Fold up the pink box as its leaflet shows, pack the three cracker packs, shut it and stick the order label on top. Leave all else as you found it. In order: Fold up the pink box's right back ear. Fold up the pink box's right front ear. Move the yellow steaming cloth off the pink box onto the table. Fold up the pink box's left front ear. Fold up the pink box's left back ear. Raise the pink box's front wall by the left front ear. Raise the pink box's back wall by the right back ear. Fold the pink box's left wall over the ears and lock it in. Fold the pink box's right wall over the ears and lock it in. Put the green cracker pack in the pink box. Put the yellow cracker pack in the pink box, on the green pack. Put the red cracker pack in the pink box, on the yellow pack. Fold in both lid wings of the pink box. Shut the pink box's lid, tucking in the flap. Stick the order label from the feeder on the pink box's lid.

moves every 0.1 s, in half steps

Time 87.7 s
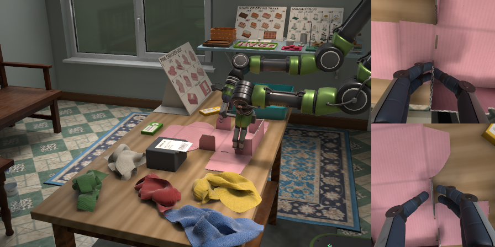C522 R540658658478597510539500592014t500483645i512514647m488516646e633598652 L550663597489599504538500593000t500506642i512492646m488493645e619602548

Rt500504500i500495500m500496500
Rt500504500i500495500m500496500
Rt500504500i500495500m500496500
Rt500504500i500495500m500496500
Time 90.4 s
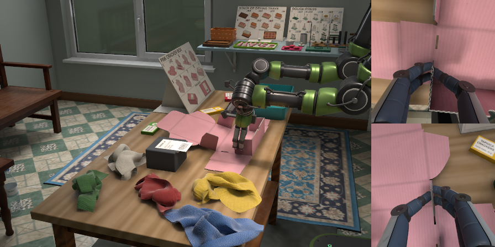C522 R544655656449583522540500592000t500492644i512505646m488506645e654607646 L550663596489599504538500593000t500505642i512492646m488493645e619603547

R519510492513498535500t500528483i500473484m500479488
R524514488517498541500
R527520488519500545500
R527522488519500545500
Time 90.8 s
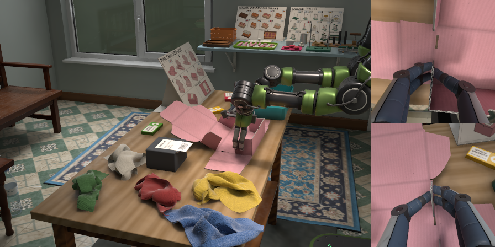C522 R547655655434570528539500592000t500492644i512505646m488505645e666609643 L550663597489599504538500592000t500505642i512492646m488493645e619602548

R525522491513500535500
R522520491509500522500
R520522493
R522522491
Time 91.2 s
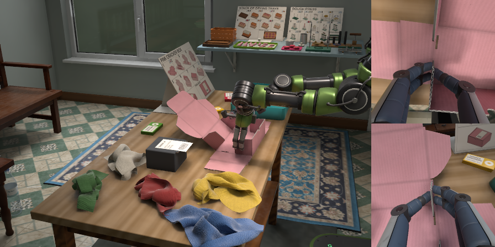C522 R551655653425558532539500592000t500492644i512505646m488505645e674609642 L550663597489599504538500592000t500506642i512493646m488493645e619602548

R524524488
R528526486
R532532484
R533538483
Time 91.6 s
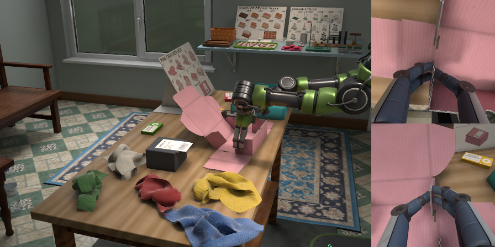C522 R555656652424556533540500592000t500491644i512505646m488505645e679609641 L550663597489599504538500592000t500506642i512493646m488492645e619602548

R535544484
R534548486
R527548488t500530480i500476487
R519546492
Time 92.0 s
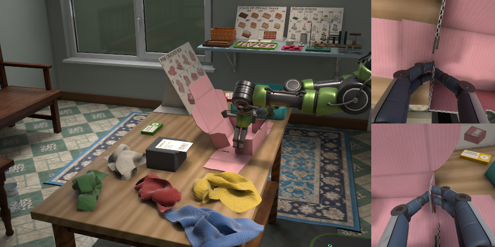C522 R559657650423555533540500592000t500491645i512504645m488504645e683609641 L550663597489599505538500592000t500506642i512493646m488492645e619602548

R509542495499498494500
R504540498501498498500 L502548497
R501540498505498509500 L501542498
R501540498508498519500 L498538499
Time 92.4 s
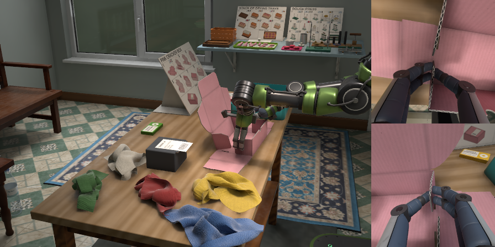C522 R561659649422552534540500592000t500491645i512504644m488504645e685609641 L550663597488599505538500592000t500506642i512493646m488492645e619602548

R502540501508498516500 L500536500
hold
hold
R498534503500498497500
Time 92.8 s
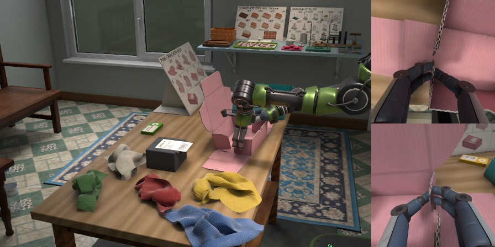C522 R561659648417543536540500592000t500491645i512504644m488504645e686609640 L550663596488599505538500593000t500506642i512493646m488492646e619603548

hold
hold
hold
hold
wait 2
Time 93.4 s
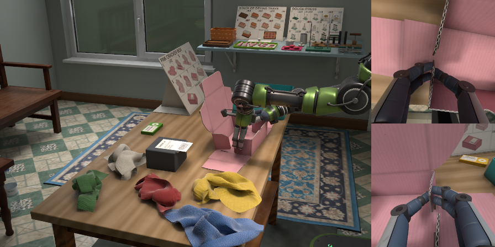C522 R561659648417542536539500592000t500491645i512504644m488504645e686609641 L550662597488599505538500592000t500506642i512493646m488492646e619602548

R502538501
R507544498
R512550497
R514552495
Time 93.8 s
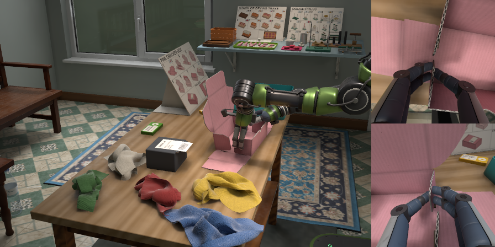C522 R562660648417543535539501592000t500491645i512504644m488504645e687609641 L550662597488599505538500592000t500506642i512493646m488492646e619602548

R514552495
hold
L502546501t500474484i500523487m500526486
hold
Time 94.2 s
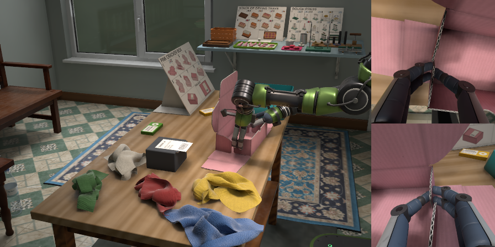C522 R564663648418546534539501592000t500491645i512504644m488504645e688609640 L549662597487599505538500592000t500506642i512493646m488492646e619603548

hold
L508544499
L506540499496500492500
hold
hold
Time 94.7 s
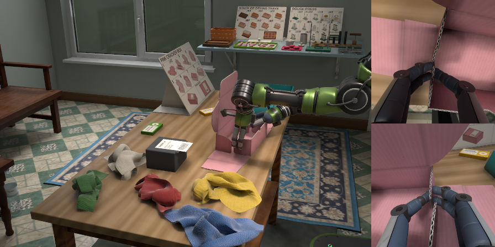C522 R564663648418546534539502592000t500491645i512505644m488504645e688609640 L549662597487599504538501592000t500506643i512493646m488492646e619602548

hold
Lt500477486i500520489m500523488
Lt500490495i500509496m500510496
Lt500501500i500499500m500499500
Lt500502500i500498500m500498500
L508542499t500503500i500497500m500497500
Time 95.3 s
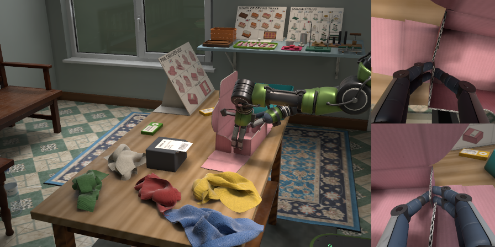C522 R564663648418546534539502592000t500491645i512505644m488504645e688609640 L549662597487599504538501592001t500508643i512491647m488490646e619602548

Lt500503500i500497500m500497500
Lt500512501i500489500m500490500
Lt500511502
hold
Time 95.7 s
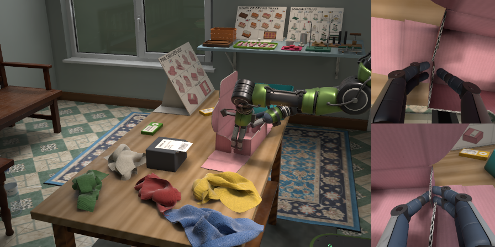C522 R564663648418546534539502592000t500491645i512504644m488504645e688609640 L549662597487599505538501592017t500517644i512483647m488483646e619602548

Lt500504501
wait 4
Lt500501500
L507532498
L507520498
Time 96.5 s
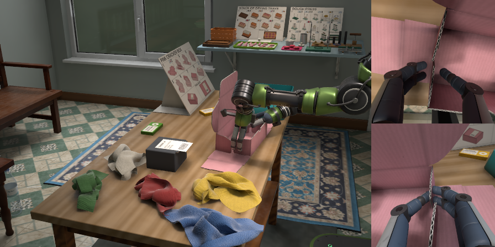C522 R564663648418546534539502592000t500491645i512505644m488504645e688609640 L549662597487599505538501592025t500522645i512479647m488479646e619602548

L506492499499498492500
L503466500
L485454481510504497500
L461460455520510503500
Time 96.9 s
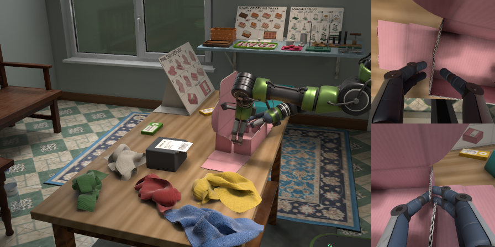C522 R564663648418546534539502592000t500491645i512505644m488504645e688609640 L549656597487599506537500593025t500522645i512479647m488479646e620603547

L437484424535516507500
L425510404544520509500
L424546392543518503500
L434580389538514494500
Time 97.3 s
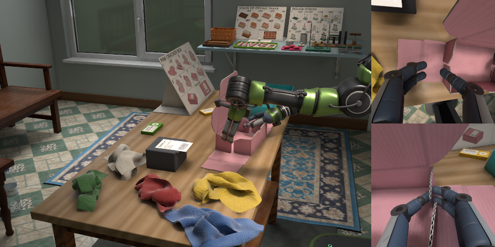C522 R564663648418546534539502592000t500491645i512505644m488504645e688609640 L539649584482594527547484587025t500522645i512479647m488479646e616602541

L452610395528510486500
L472632408520506480500
L492630431514504478500
L510620455
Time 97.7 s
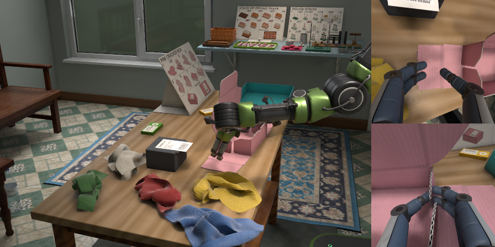C522 R564663648418546534539502592000t500491645i512505644m488504645e688609640 L530657569483590541551473581025t500522645i512479647m488479646e604597534

L521602476504500478500
hold
hold
hold
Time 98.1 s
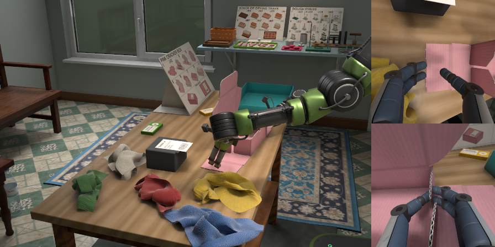C522 R564663648418546534539502592000t500491645i512505644m488504645e688609640 L528661566484589542551471581025t500522645i512479647m488479646e601594533

hold
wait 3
L532568504
L530564503
hold
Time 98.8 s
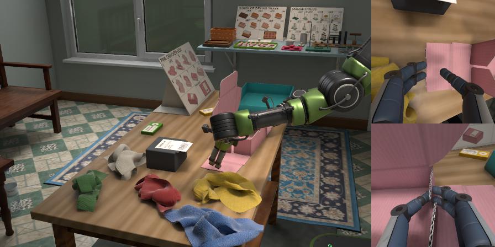C522 R564663648418546534539502592000t500491645i512505644m488504645e688609640 L528661566484589542551471581025t500522645i512479647m488479646e601595533

hold
hold
hold
L537594508501500478500
L545618510500502477500
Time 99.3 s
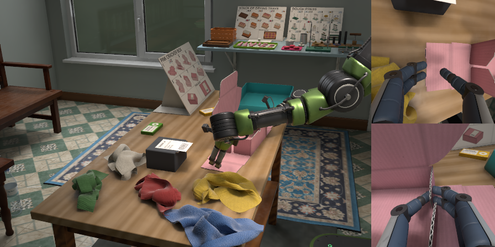C522 R564663648418546534539502592000t500491645i512505644m488504645e688609640 L528661566484589542551471581025t500522645i512479647m488479646e601594533

L547620511
L547608511
L547594511501500476500
L549584515
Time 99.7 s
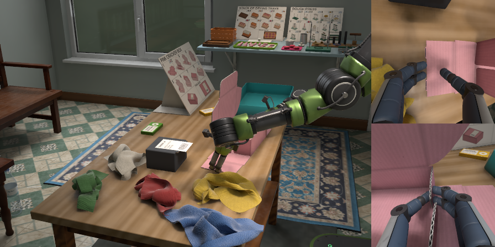C522 R564663648418546534539502592000t500491645i512505644m488504645e688609640 L529666567484589542552472581025t500522645i512479647m488479646e599593533

L552578525501500476500
L554574534500500477500
L551570532
L546562525499500482500m500502500
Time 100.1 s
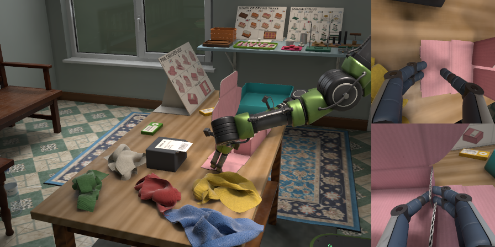C522 R564663648418546534539502592000t500491645i512505644m488504645e688609640 L530666570485590541551471581029t500522645i512479647m488473647e601594534

L533538520493498487500m500507500
L523512520485494493500m500511499
L519492525480492500500m500515498
L518484529476490502500m500518497
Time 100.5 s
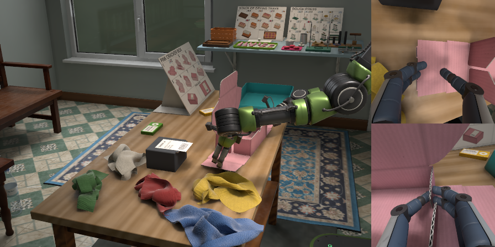C522 R564663648418546534539502592000t500491645i512505644m488504645e688609640 L531663572482591537551477583031t500522645i512479647m488468649e607598536

L520488536478490503500m500520496
L519494537480492503500m500522495
L517508531m500523494
Lm500525493
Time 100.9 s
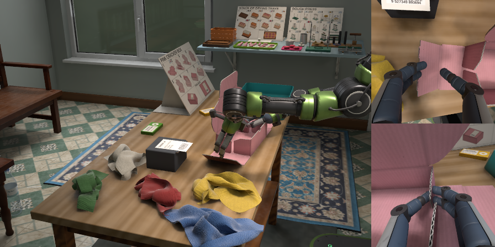C522 R564663648418546534539502592000t500491645i512505644m488504645e688609640 L533654576474594523547491588030t500522645i512479647m488470648e614601539

Lm500525493
Lm500525493
L508540509m500525492
Lm500524492
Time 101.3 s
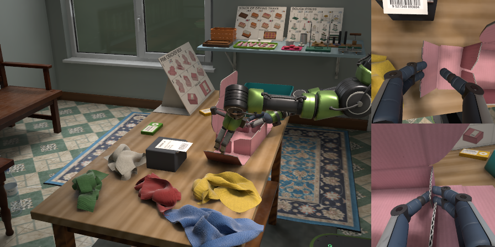C522 R564663648418546534539502592000t500491645i512505644m488504645e688609640 L533653576473594522547493588027t500522645i512479647m488476647e615602539

Lm500524493
hold
L505550496507500488500
L500560477513504483500m500515496
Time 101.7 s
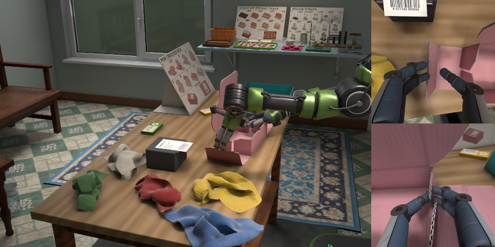C522 R564663648418546534539502592000t500491645i512504644m488504645e688609640 L533652577473594523547492588020t500522645i512479647m488490642e615602539

L495570461520506477500m500508499
L492576451525508474500m500500503
L501612450526508472500m500494505
L517660455526506467500m500486505
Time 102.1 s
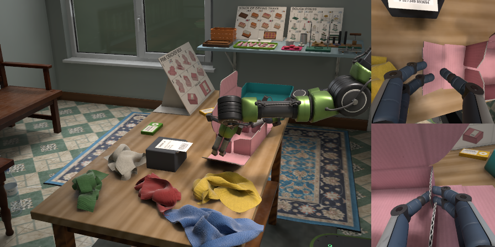C522 R564663648418546534539502592000t500491645i512504644m488504645e688609640 L530656570480592534550480584017t500522645i512479647m488495642e608599536

L534668473520506467500m500485504
L542634494m500487503
L551598519507502475500m500490502
L561580539503500477500m500495501
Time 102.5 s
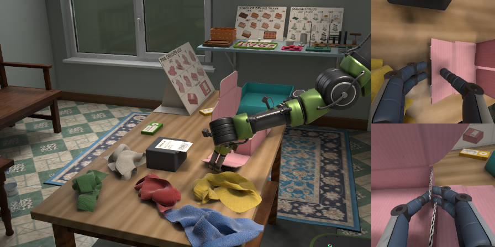C522 R564663648418546534539502592000t500491645i512504644m488504645e688609640 L529666568484589542552471581025t500522645i512479647m488480646e599593534

L560570544m500499500
L550558536500500480500
R496532499 L539536528497498485500
L530514526494498488500
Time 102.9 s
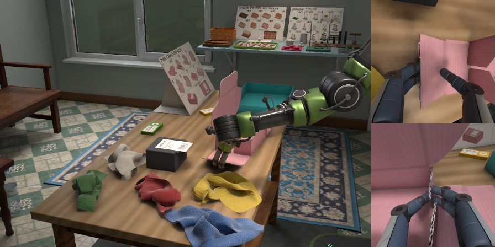C522 R564663648418546534539502592000t500491645i512504644m488504645e688609640 L532665573484589542551471581026t500522645i512479647m488479647e603596535

L534514531
L535526537499502484500
L541550539510504480500
L545576540521508473500
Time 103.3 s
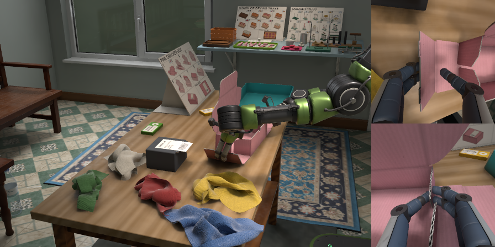C522 R564663648418546534539502592000t500491645i512504644m488504645e688609640 L535660578485590541551472581026t500522645i512478647m488479647e608599537

L550590541523508470500
L551592542520506470500
L548564552510504477500i500504499
L547530564499502484500
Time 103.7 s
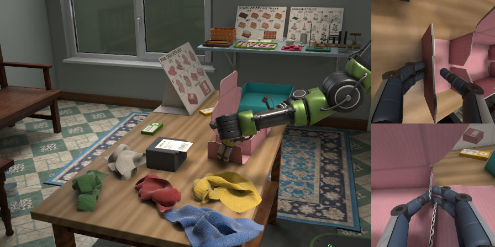C522 R564663648418546534539502592000t500491645i512505644m488504645e688609640 L538663583491586551552461575029t500522645i512476647m488475647e605597538

L547500579486496495500i500505499
L550486596475492503500i500507498m500511498
L548490595464488510500t500501500i500503499m500511498
L538498582459484514500t500491498i500506499m500507498
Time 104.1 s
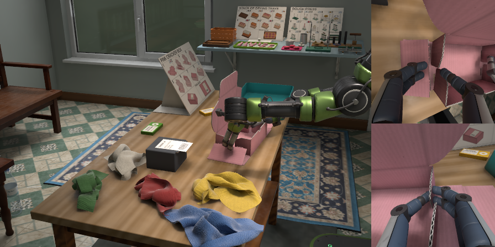C522 R564663648418546534539502592000t500491645i512504644m488504645e688609640 L542657594487589544552468579027t500522645i512480646m488475647e616602542

L526512555466486512500t500484495i500510497m500509497
Lt500501501i500498501m500499501
L505528509t500507502m500499501
L500530497
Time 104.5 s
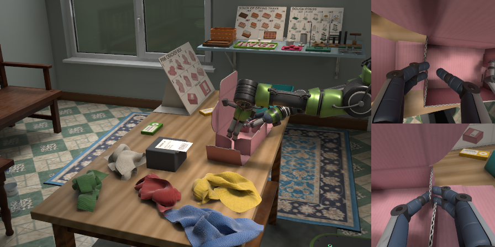C522 R564663648418546534539502592000t500491645i512504644m488504645e688609640 L546654602477593528548486586019t500518645i512483646m488480646e622604545

L487516477504502498500i500496501
L473498454514504501500
L456474429517506501500
L445456415
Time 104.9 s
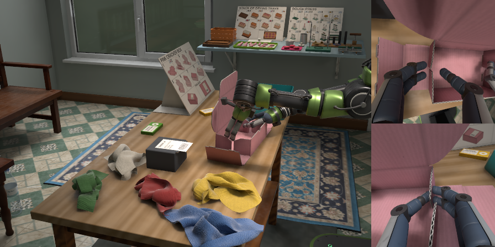C522 R564663648418546534539502592000t500491645i512505644m488504645e688609640 L543650597475591533550483585025t500522645i512479647m488480646e622604542

L435448407
L430454404502500494500
L432474405
L436494413499500492500
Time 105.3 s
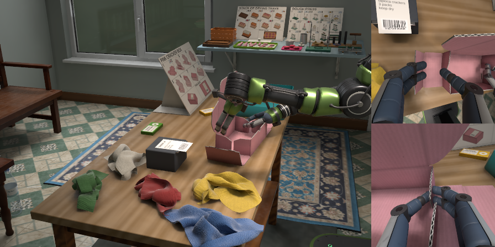C522 R564663648418546534539502592000t500491645i512505644m488504645e688609640 L533638582473589537551481584025t500522645i512479647m488480646e615602539

L452514435
hold
hold
L495536496
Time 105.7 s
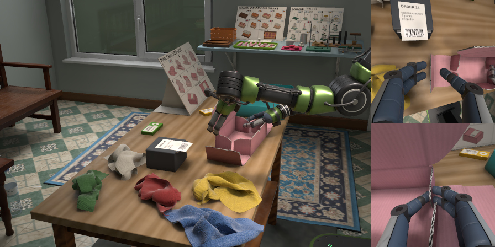C522 R564663648418546534539502592000t500491645i512505644m488504645e688609640 L527635574473589536551481584025t500522645i512479647m488480646e609599537

hold
hold
L489558479503500490500t500502500i500498500m500498500
L477578457504502488500t500509500i500491500m500490500
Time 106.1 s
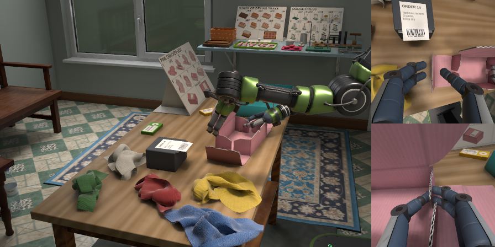C522 R564663648418546534539502592000t500491645i512505644m488504645e688609640 L527635573473589536551481584026t500522645i512479647m488479646e609599536

L468598437508502486500t500509500
L467614432507502485500m500493500
L480644444507502485500
L503674467507502485500
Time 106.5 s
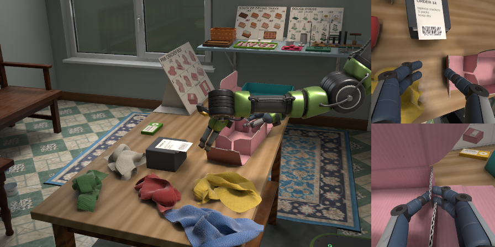C522 R564663648418546534539502592000t500491645i512505644m488504645e688609640 L520645563474588540553478582043t500531645i512470647m488470646e602595532

L525670507508502486500
L546648543511502486500
L560608576514504485500
L565574596518506483500
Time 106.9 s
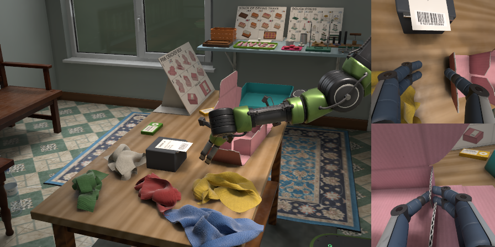C522 R564663648418546534539502592000t500491645i512505644m488504645e688609640 L522656568473585545555475580043t500531645i512470647m488470646e601594533

L565542606522510481500
L562524606526512480500
L562528606529516479500
L562542606530516478500
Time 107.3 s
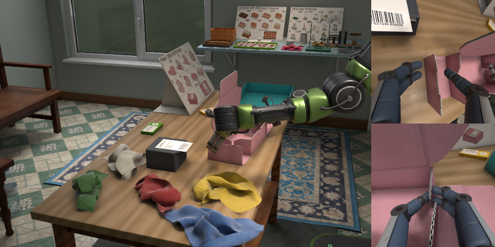C522 R564663648418546534539502592000t500491645i512505644m488504645e688609640 L530652584478579557559464572043t500531645i512470647m488470646e605597537

L560558602526514480500
L558568592522512481500
L552572580511506486500
L544572567500500490500
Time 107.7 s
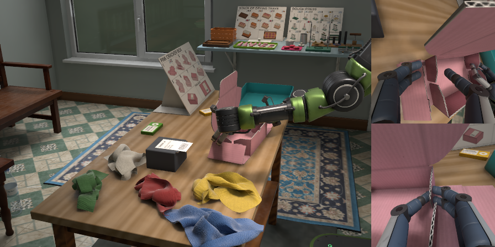C522 R564663648418546534539502592000t500491645i512505644m488504645e688609640 L535651598482572567563457564044t500531645i512470647m488469646e606597540

L538570552484490498500
L531566542472482504500
L525564529465476509500
L520560520461474511500
